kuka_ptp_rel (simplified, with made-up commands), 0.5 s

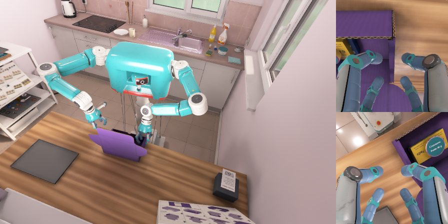R joints 75 54 -73 109 96 -77 58, 410 -157 1021, -9 19 -98, 98 19 -6, 41, tips 0 -27 123, 27 0 123, 0 28 123, -27 0 123. L joints 82 44 -94 120 52 -72 54, 427 124 960, 41 -3 -91, -59 75 -29, 43, tips 0 28 124, 28 0 123, 0 -28 123, -28 0 123. Torso joints 535. Base. Camera 990 290 1840, -69 -5 -72, -16 98 10

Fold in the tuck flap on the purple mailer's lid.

R: PTP_REL {A1 -8.64, A2 5.33, A3 10.56, A4 -9.10, A5 18.42, A6 8.80, A7 1.00}
R: GRIP(32.6)
R: SET_thumb({thumb_x 0.0, thumb_y 0.5, thumb_z 0.1})
R: SET_index({index_x -1.5, index_y 0.0, index_z -0.2})
R: SET_middle({middle_x 0.0, middle_y -1.1, middle_z -0.3})
R: SET_ring({ring_x 2.0, ring_y 0.0, ring_z -0.2})
L: PTP_REL {A1 -4.24, A2 -3.51, A3 -1.75, A4 -8.21, A5 -3.82, A6 4.05, A7 -2.42}
L: GRIP(36.6)
L: SET_thumb({thumb_x 0.0, thumb_y -5.0, thumb_z 0.0})
L: SET_index({index_x -4.0, index_y 0.0, index_z -0.3})
L: SET_middle({middle_x 0.0, middle_y 4.0, middle_z -0.3})
L: SET_ring({ring_x 4.8, ring_y 0.0, ring_z -0.4})
SET_base({forward -1.3, left 0.0, turn_left 0.00})
